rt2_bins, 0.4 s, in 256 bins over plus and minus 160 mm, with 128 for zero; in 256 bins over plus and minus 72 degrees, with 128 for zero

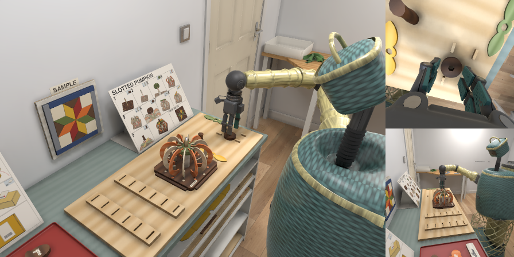R 541 -314 78, 1 0 -100, 1 -100 0, 52. Camera 38 721 803, 48 -69 -54, -82 -58 2

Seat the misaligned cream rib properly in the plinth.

0 147 180 197 128 129 128 192
